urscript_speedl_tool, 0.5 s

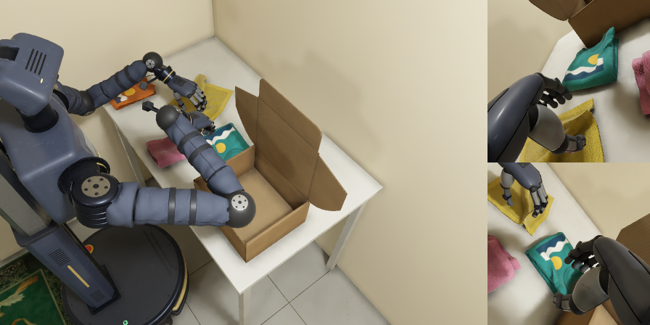R -158 980 813, 0 100 0, 54 0 84, 50, tips 15 14 124, 21 79 125, 4 79 125, -12 80 122, -27 82 109. L -198 1088 1036, 26 96 -13, -85 29 44, 61, tips 15 -7 124, 21 -83 125, 4 -84 125, -12 -83 122, -28 -86 109. Base. Camera 1933, 0 81 59, 100 0 0

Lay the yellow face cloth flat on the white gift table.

speedl(in_tool([0.000, 0.000, 0.000, 0.00, 0.00, 0.00]), a=5) # right
rq_move(120) # right
set_thumb([0.000, 0.000, 0.000]) # right
set_index([0.000, 0.000, 0.000]) # right
set_middle([0.000, 0.000, 0.000]) # right
set_ring([0.000, 0.000, 0.000]) # right
set_little([0.000, 0.000, 0.000]) # right
speedl(in_tool([-0.003, 0.023, -0.057, -0.12, -0.07, -0.38]), a=5) # left
rq_move(100) # left
set_thumb([0.000, 0.000, 0.000]) # left
set_index([0.000, 0.000, 0.000]) # left
set_middle([0.000, 0.000, 0.000]) # left
set_ring([0.000, 0.000, 0.000]) # left
set_little([0.000, 0.000, 0.000]) # left
set_base([0.000, 0.000, 0.000])
